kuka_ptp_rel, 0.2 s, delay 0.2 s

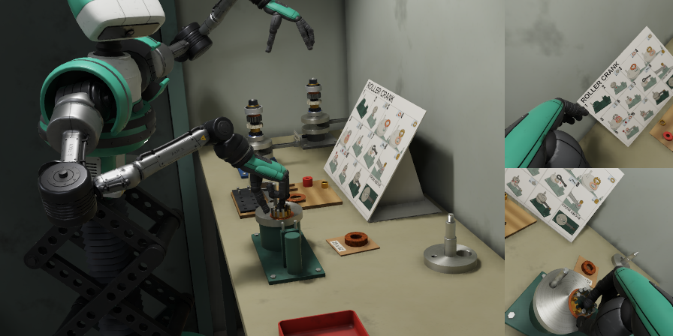R joints 19 69 -16 132 51 -67 33, 451 -237 116, 2 1 -100, 97 25 3, 6, tips 15 31 125, 15 61 126, 6 43 70, -10 42 62, -22 40 57. L joints 105 71 -60 112 82 -94 38, 480 294 384, 0 -1 -100, -100 1 0, 96, tips 15 12 123, 21 -106 124, 4 -106 125, -13 -107 122, -28 -104 102. Torso joints 229. Base. Camera 581 -1564 660, -12 94 -32, 99 10 -8

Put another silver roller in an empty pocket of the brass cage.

R: PTP_REL {A1 0.37, A2 0.05, A3 0.14, A4 0.09, A5 0.40, A6 -0.36, A7 -0.03}
R: GRIP(6.1)
R: SET_ring({ring_x 0.0, ring_y -1.0, ring_z 0.3})
